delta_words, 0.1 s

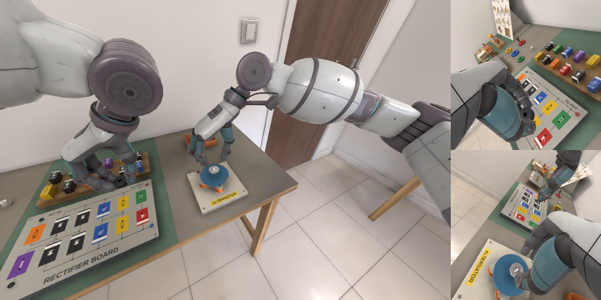R -34 307 343, 0 100 0, -93 0 -37, 37, tips 22 29 153, 30 86 155, 5 86 154. L -253 276 235, 0 100 1, 99 0 17, 21, tips 21 -35 153, 30 -76 154, 6 -75 154. Base. Head -20 39. Camera 432, 0 63 78, 100 0 0

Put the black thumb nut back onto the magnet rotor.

R right 25 up 45 away 13 tipaway 0 open 20t499489500i500512500m500512500 L right 18 away 9 ccw 2 close 15t501488497i500508498m500503499 B500500500
